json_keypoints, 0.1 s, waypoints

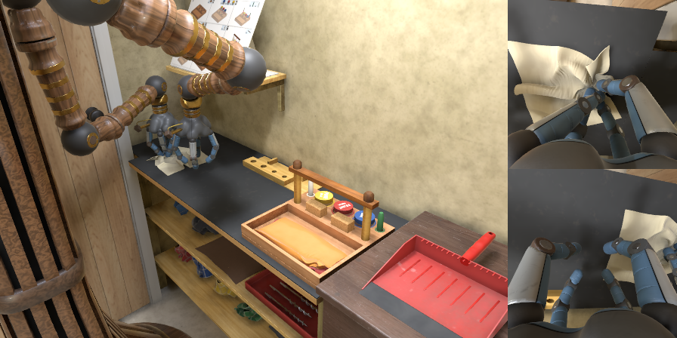R 528 248 860, 2 9 -100, 61 79 9, 64, tips 0 -42 179, 42 0 179, 0 42 179, -42 0 179. L 512 455 819, 0 -1 -100, -76 65 -1, 5, tips 0 25 179, -13 8 171, 3 0 179, -17 -5 179. Base. Camera -172 -1010 1531, 54 71 -46, 78 -63 -5
{"right": {"points": [525.6, 237.3, 979.1, 502.5, 215.4, 856.1, 553.7, 281.3, 863.3], "thumb": [0.0, -41.7, 178.7], "index": [41.7, -0.1, 178.9], "middle": [0.0, 41.6, 178.8], "ring": [-42.3, 0.0, 178.9]}, "left": {"points": [511.4, 457.1, 938.9, 502.2, 463.5, 818.8, 521.4, 447.1, 819.1], "thumb": [0.0, 24.8, 179.0], "index": [-13.0, 8.2, 171.5], "middle": [2.9, 0.0, 179.3], "ring": [-16.9, -5.0, 178.8]}, "base": [0.0, 0.0, 0.000]}

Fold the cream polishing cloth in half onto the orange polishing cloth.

{"right": {"points": [526.1, 237.5, 979.2, 502.4, 215.3, 856.4, 554.0, 280.9, 863.1], "middle": [0.1, 41.5, 178.8], "ring": [-42.4, 0.1, 178.9]}, "left": {"points": [511.6, 453.5, 936.8, 503.9, 458.1, 816.6, 520.2, 444.1, 817.0], "thumb": [0.0, 23.7, 178.8], "index": [0.2, -0.1, 179.4], "middle": [0.1, 0.8, 178.9], "ring": [-15.5, 0.0, 178.1]}, "base": [0.0, -0.4, 0.000]}
